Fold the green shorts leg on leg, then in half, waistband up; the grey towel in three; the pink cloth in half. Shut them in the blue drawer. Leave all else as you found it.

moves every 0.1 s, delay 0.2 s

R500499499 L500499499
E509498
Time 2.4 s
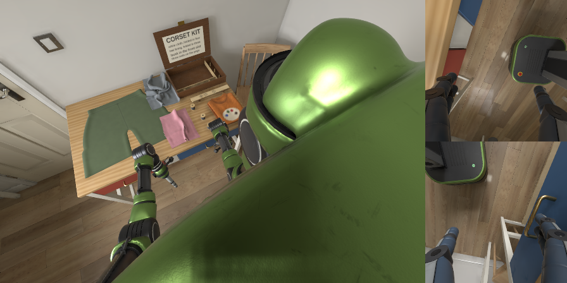C564 R516743350500600500428500569126t500425646i512574647m488574647e526655285 L434726305500600500572500431126t500575645i512426647m488426647e442648236 E454564

E530492
E562483
E595473
E623465
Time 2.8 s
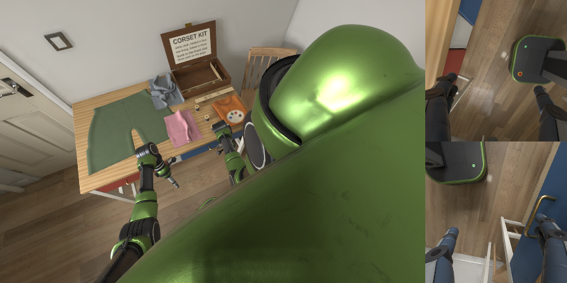C563 R521744349500600500430500572126t500425646i512574647m488574647e528655284 L437726307500600500570500428126t500575645i512426647m488426647e442648238 E456564

E642460
E649458
E644460
E627465
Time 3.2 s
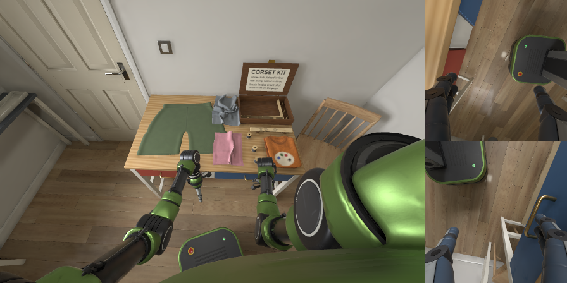C555 R578746317500600500478500598126t500425646i512574647m488574647e550658258 L484729326500600500522500402126t500575645i512426647m488426647e453651264 E487555

E600472
E564482
hold
hold
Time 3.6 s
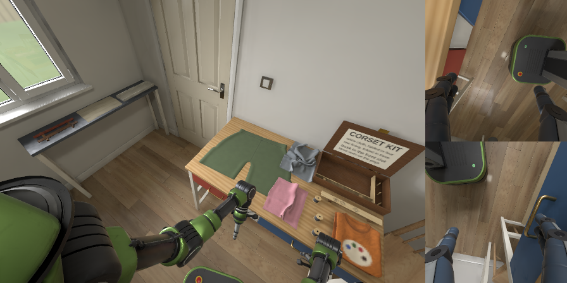C546 R610749263500600500531500595126t500425646i512574647m488574647e556661226 L534732318500600500469500405126t500575645i512426647m488426647e476654280 E518546

hold
hold
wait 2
R498494500503502498500t500501500i500499500m500499500 L498499500501499499500t500498500i500502500m500502500
R498487500506505496500t500510500i500490500m500490500 L498498501501497499500t500490500i500510500m500510500
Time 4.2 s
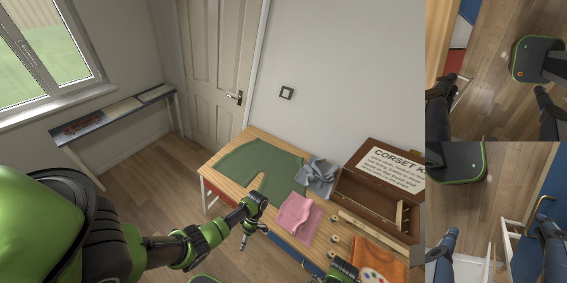C545 R612750254500600500538500593126t500425646i512574647m488574647e556662221 L540733314500600500462500407126t500575645i512426647m488426647e479655282 E522545

R497475501510508494500t500512500i500488500m500488500 L497497503502495498500t500488500i500512500m500512500
R496465501513510492500t500511500i500489500m500489500 L497495504502493498500t500489500i500511500m500511500
R495457502515511490500t500510499i500490499m500490499 L496494505502492498500t500489500i500511500m500511500
R495453502516512489500t500511500i500489500m500489500 L496493505502491498500t500489500i500511500m500511500
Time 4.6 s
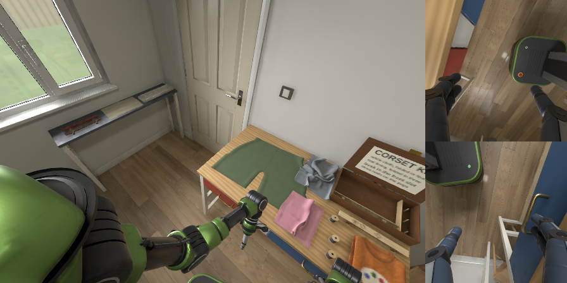C545 R612746255503600505542494591115t500433646i512565647m488565647e552662218 L540732315501600501465501406115t500567646i512435647m488435647e478655281 E522545

R496450503516513489500t500511500i500489500m500489500 L496494505502491498500t500489500i500511500m500511500
R496450503516514491500t500512500i500488500m500488500 L496493505502490497500t500489500i500511500m500511500
R496457504514515493500t500511500i500489500m500489500 L496491507503489497500t500489500i500511500m500511500
R496467506512517495500t500502500i500499500m500499500 L494489507503487497500t500498500i500502500m500502500
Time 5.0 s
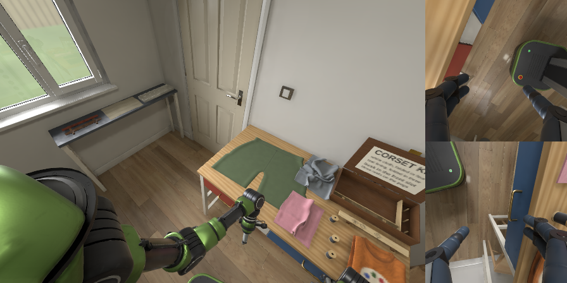C545 R611731256517596522552473581090t500446646i512553647m488553647e540660210 L539730317503600503474504403090t500554646i512447647m488447647e476656280 E522545

R498480508510519497500t500511499i500492499m500492499 L493488507503486497500t500489499i500508499m500508499
R500490509508521499500t500501500i500499500m500499500 L492486506502485496500t500496500i500504500m500504500
R502496510507521500500t500511499i500491499m500491499 L492486505502485496500t500490499i500508500m500508500
R503498510506522501500t500499500i500499500m500499500 L491486505501485496500t500501500i500501500m500501500
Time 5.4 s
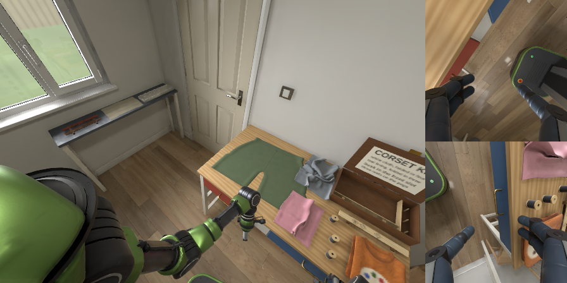C545 R611719258529591531564458565073t500455646i512545647m488545647e533659206 L538727320505600507489508401073t500545646i512455647m488455647e471658278 E522545

R505498510505522501500t500499500i500499500m500499500 L492487503501486497500
R506497510505522500500t500497500 L492487503501487497500t500503500
R507497511505522500500 L492487502500488497500
R507497511505522500500 L492486501500489497500
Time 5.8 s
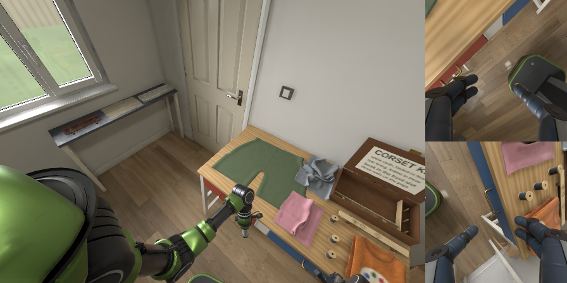C545 R612718262536589529578454543063t500460645i512540646m488540646e533659206 L536723322508599510507510401063t500540645i512460647m488460647e466659275 E522545

R508497512505522500500 L492487500500490497500
R508497512504521500500 L492487500500490498500
R508496514504521500500 L492488500500490498500
R508496515505522501500 L492488499499490498500
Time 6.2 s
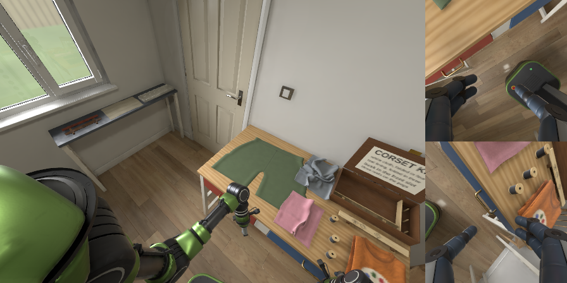C545 R615717266543587523586452519065t500458645i512540646m488540646e535659207 L533718322510599511520509403065t500541645i512460646m488460646e462660272 E522545

R508496517505522501500 L492488499499491497500
R508496518505522502500 L492487499499491497500
R508495520505522502500 L492488498499491498500
R507495521505522502500 L493488498500492498500
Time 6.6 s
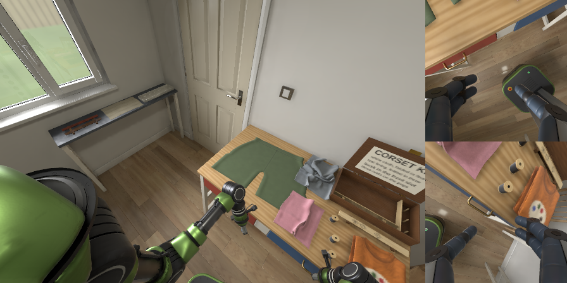C545 R618716271548587515588453494065t500458645i512540646m488540646e539660208 L531714322511599512532508405065t500541645i512460646m488460646e459661270 E522545

R506494524505522503500 L493488498499492498500
R505494525505522503500 L493488498499492498500
R505492528506521504500 L493487498499492498500
R503492530506521504500 L493488497499492498500
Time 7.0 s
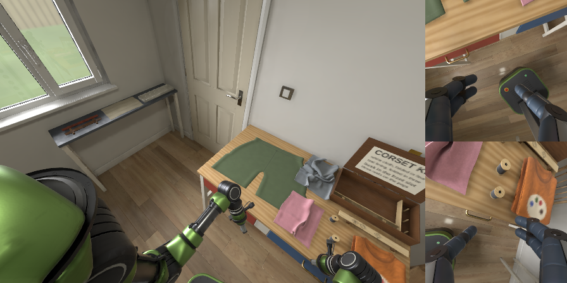C545 R621714278548587507584456469065t500458645i512540646m488540646e544661211 L528710322513598512541506409065t500541645i512460646m488460646e456661267 E522545

R502491533507521505500 L493488496499493498500
R500490536507521505500 L493489496499493498500
R498489538507520506500 L493489497499493498500
R496487540507520507500 L493489496498493498500
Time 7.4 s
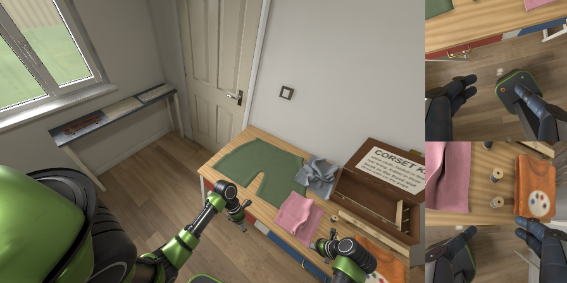C545 R623712288545589501575462446065t500458645i512540646m488540646e550662216 L526706321514598512550504413065t500541645i512460646m488460646e454662265 E522545

R494486543507519508500 L493488496498494498500
R493484546508519508500 L493488496498494498500
R490483549508519509500 L493488496499494498500
R488480551509519509500 L493489496499494498500
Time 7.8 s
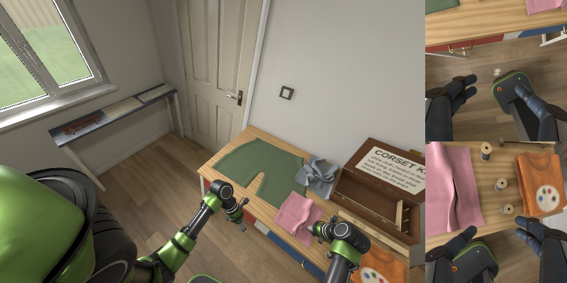C545 R622709299539592498564471429065t500458645i512540646m488540646e557662223 L524703320515598511556501417065t500541645i512460646m488460646e452662262 E522545

R485478553509518510500 L494489495498494498500
R483476554509517510500 L494489495498494498500
R480475555509515511500 L494490495498495498500
R479475553508514511500 L494491495499495498500
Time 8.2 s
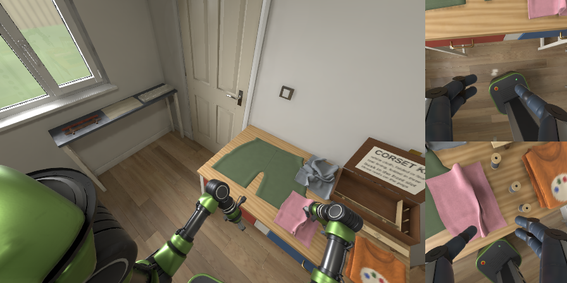C545 R619703316529596499548484414065t500458645i512540646m488540646e563660233 L522699319516598511561499421065t500541645i512460646m488460646e450662260 E522545

R481478544507511509500 L495493496
R485483532505508507500 L497494497499497499500
R491489518
R496495507502502502500
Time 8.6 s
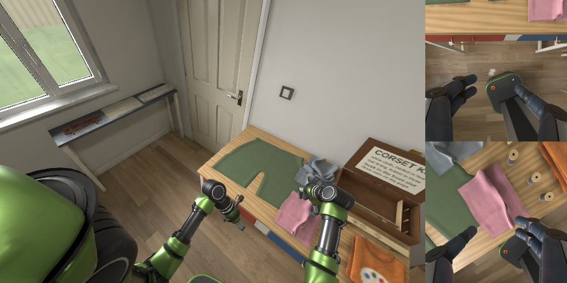C545 R611695337516599504531499405065t500458645i512540646m488540646e567657244 L520696317518598510566495425065t500541645i512460646m488460646e448662257 E522545

hold
hold
hold
hold
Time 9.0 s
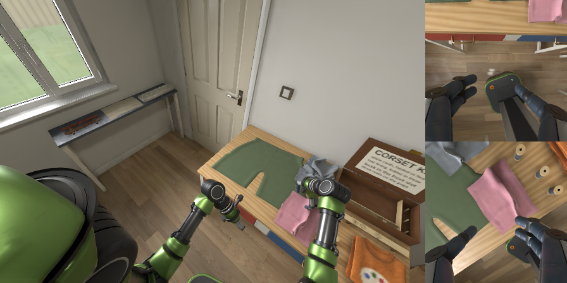C545 R609692341512599506528502404065t500458645i512540646m488540646e568656246 L520695317518598509568494426065t500541645i512460646m488460646e448662257 E522545

R499499499 L499499499
R499498498
hold
hold
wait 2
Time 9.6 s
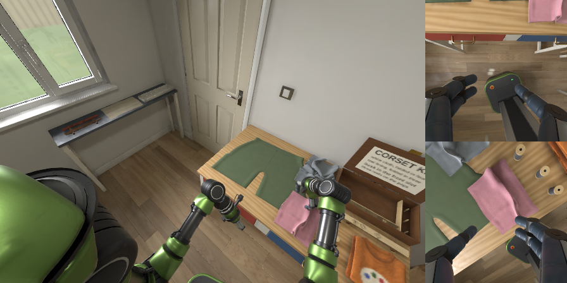C545 R609692341512599506528503404065t500458645i512540646m488540646e567656246 L520695317518598509567494426065t500541645i512460646m488460646e448662257 E522545

B504500502
B510500505
L499500500 B517500508
B524499512
B531499515
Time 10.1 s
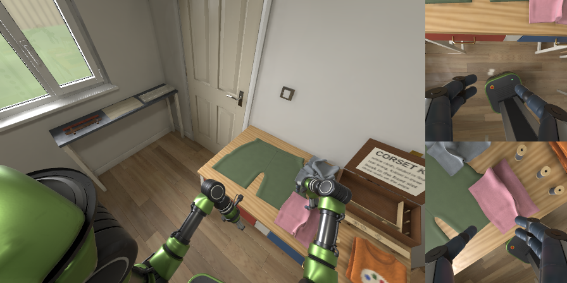C545 R609692342513599507528503404065t500458645i512540646m488540646e568657248 L520694318518598510567495426065t500541645i512460646m488460646e449662259 E522545

B538499518
B543500521
B548500524
B551500525
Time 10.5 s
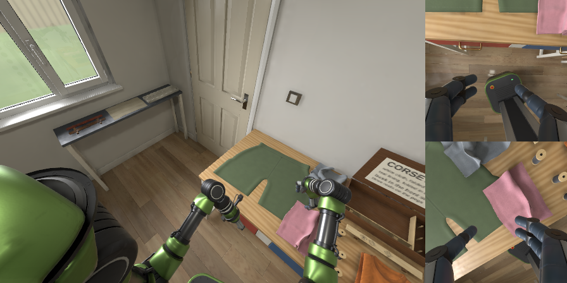C545 R609692342512599507528503404065t500458645i512540646m488540646e568657247 L520694318518598510568495426065t500541645i512460646m488460646e448662258 E522545

B555500527
B557500528
B559500529
B560499529
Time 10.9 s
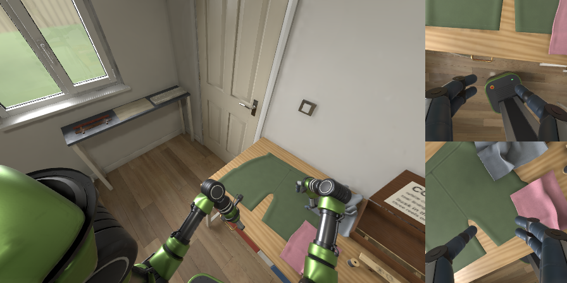C545 R609692341512599506528503404065t500458645i512540646m488540646e568656247 L520695317518598510568495426065t500541645i512460646m488460646e448662258 E522545

B560499529
B558500529
B556500528
B553500526
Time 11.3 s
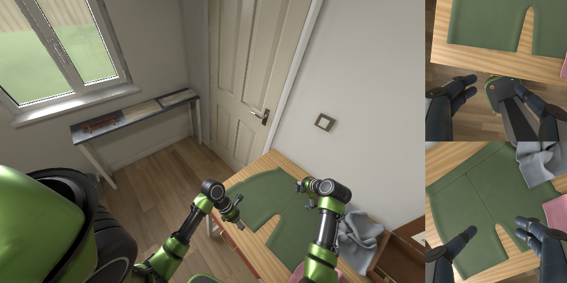C545 R609692341512599506528503404065t500458645i512540646m488540646e568657250 L520695317518598509567494426065t500541645i512460646m488460646e449662259 E522545

B550500524
B545500522
B540499520
B534499517
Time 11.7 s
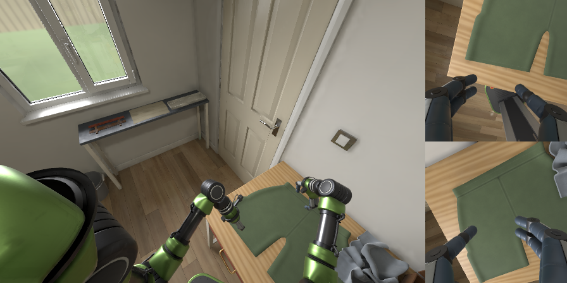C545 R609692341512599506528503404065t500458645i512540646m488540646e567657245 L520695317518598509567494426065t500541645i512460646m488460646e448662256 E522545

B528499514
B521500510
B514500507
B507500504
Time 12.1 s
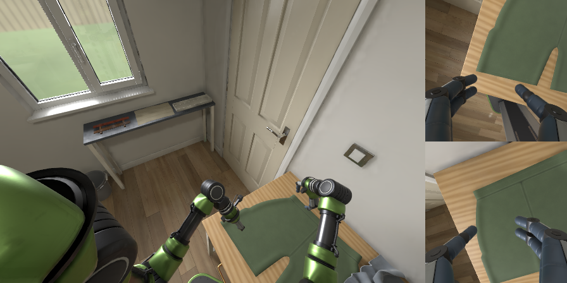C545 R609692340512599506528503404065t500458645i512540646m488540646e567657245 L520695316518598509567494426065t500541645i512460646m488460646e447661256 E522545

hold
hold
hold
hold
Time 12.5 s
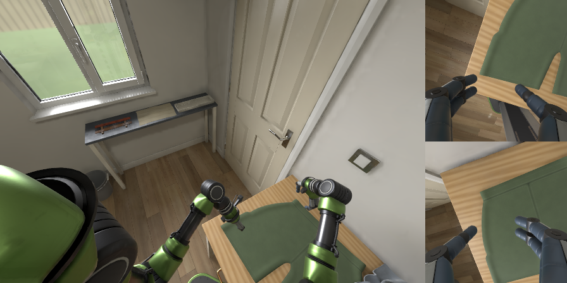C545 R609692340512599506528503404065t500458645i512540646m488540646e567657245 L520695316518598509567494426065t500541645i512460646m488460646e448661256 E522545

hold
hold
hold
hold
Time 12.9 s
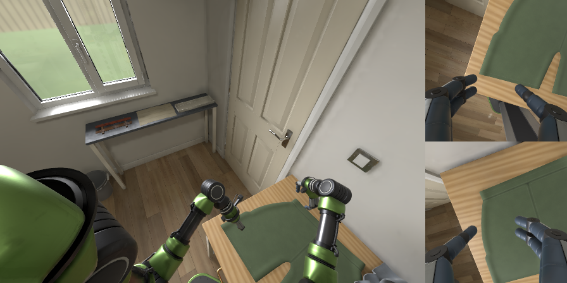C545 R609692341512599506528503404065t500458645i512540646m488540646e567657246 L520695317518598509567495426065t500541645i512460646m488460646e448662257 E522545

hold
hold
hold
hold
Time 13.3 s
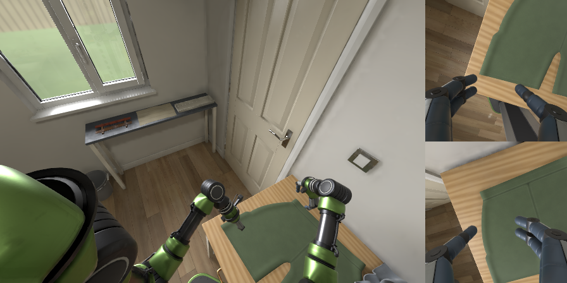C545 R609692341512599506528503404065t500458645i512540646m488540646e567657246 L520695317518598509567495426065t500541645i512460646m488460646e448662257 E522545

E489503
E465510
E431519
E399528
E375535
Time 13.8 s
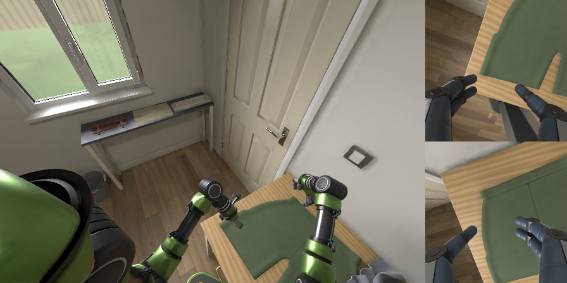C546 R604692346512599507532503405065t500458645i512540646m488540646e567656249 L516694318518598510571494430065t500541645i512460646m488460646e447661255 E519546

E365538
E370536
E389531
E421522
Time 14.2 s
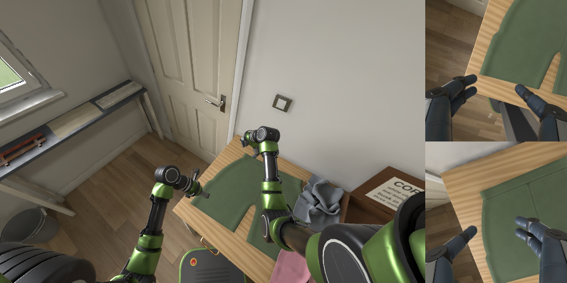C553 R538689384508599512572503431065t500458645i512540646m488540646e550654280 L473692318511598517595495470065t500541645i512460646m488460646e441659230 E492553

hold
hold
hold
hold
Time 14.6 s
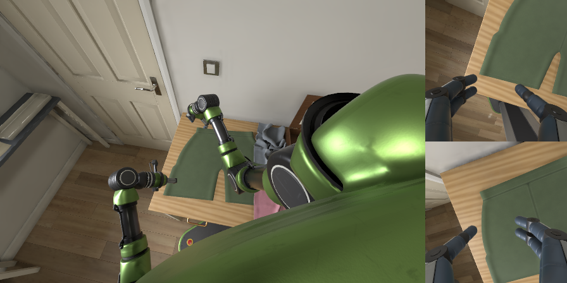C560 R476687389502599514593503464065t500458645i512540646m488540646e526652298 L441690303503598520599495509065t500541645i512460646m488460646e445657210 E469560

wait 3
R500501499 L500501499
R500506499e500507501 L500507499e500507501
R500515499e500516501 L500515499e500516501
R501524499e500524500 L501525499e500524500
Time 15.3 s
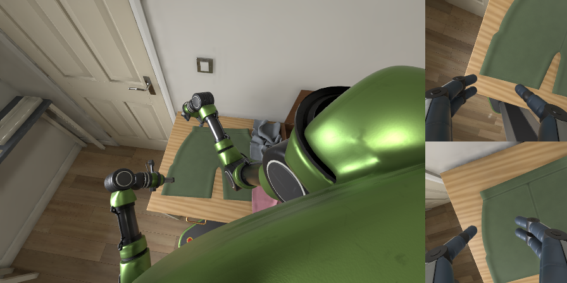C560 R472687389502599514594503466065t500458645i512540646m488540646e525651299 L439689302503598520599495512065t500541645i512460646m488460646e446656209 E468560

R501531499e500527500 L501531499e500527500
R500531499e500527500 L501531499e500527500
R500528499e500527500 L500529499e500527500
R500526499e500526501 L500526499e500527501
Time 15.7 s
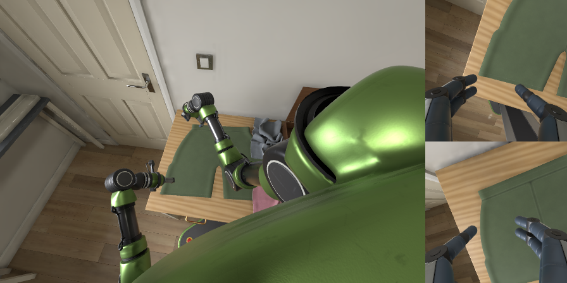C560 R472688389502599514594503466065t500458645i512540646m488540646e525651299 L439690302503598520599495512065t500541645i512460646m488460646e446656209 E468560

R501525499e500526501 L500526499e500527501
R501522499e499526501 L500522499e499527502
R500514499e499521502 L500515499e499522502
R500506499
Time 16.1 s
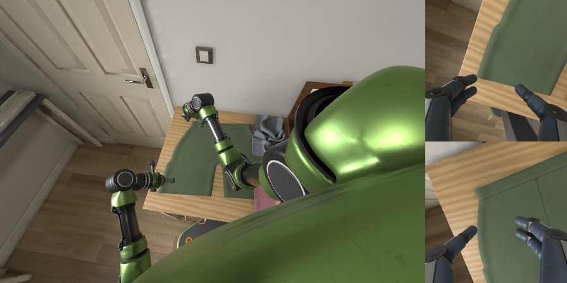C560 R472688389502599514594503466065t500458645i512540646m488540646e525652299 L439691302503598520599495512065t500541645i512460646m488460646e446656208 E468560

hold
hold
R500501500
R499504504499500500500 L498503502499501500500
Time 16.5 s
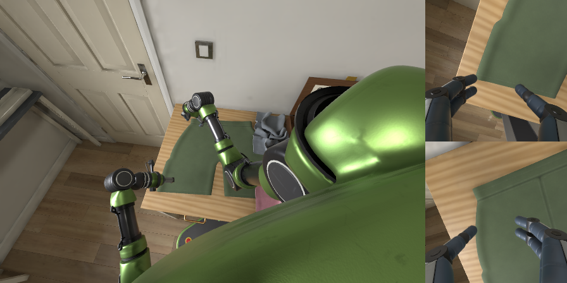C560 R472686389502599514594503466065t500458645i512540646m488540646e525651299 L439689302503598520599494512065t500541645i512460646m488460646e446656209 E468560

R496509510498500499500 L495506505497502501500
R494517518496501499500 L491512509495503501500
R492524523495501498500 L489518511493504501500
R492529524494501498500 L488524511492504501500
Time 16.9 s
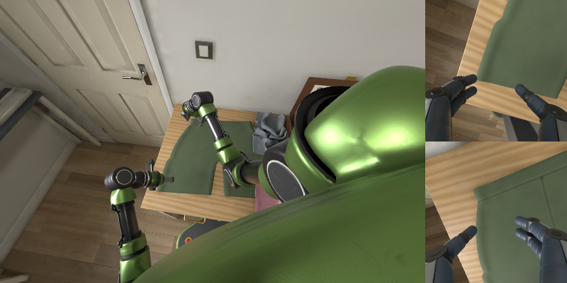C560 R471688391503599512594502466065t500458645i512540646m488540646e524651301 L438691303503598518599495510065t500541645i512460646m488460646e445657211 E468560

R493532522494500498500 L490528510491504501500
R495535517494500498500 L492532507491504501500
R496536513494500499500 L494533504491503500500
R498532508495500499500 L496531501493503499500
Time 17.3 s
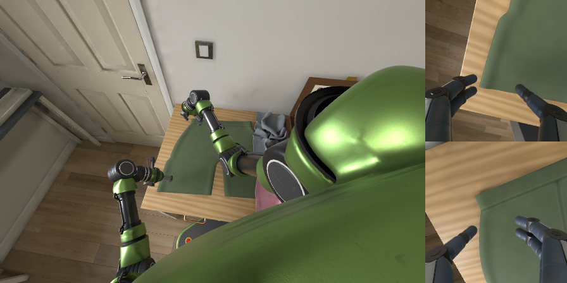C560 R469699398505600505594497465065t500458645i512540646m488540646e520646310 L435699307503600509600497506065t500541645i512460646m488460646e443656218 E468560

R499525505497500499500 L498525500495502499500
R500515501 L499515499497501500500
hold
hold
